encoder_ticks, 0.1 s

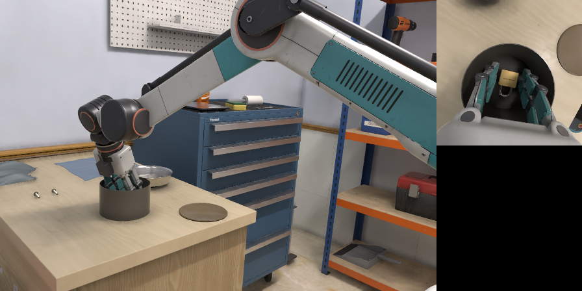R joints -10 64 120 -23 87 83, 859 48 36, 12 -37 -92, -95 -31 0, 52. Torso joints 19. Camera 17 552 390, 70 -69 -20, -69 -72 6
1934,2772,3408,1788,3035,2989,52,19

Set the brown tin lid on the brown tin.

1934,2756,3394,1788,3035,2989,52,19
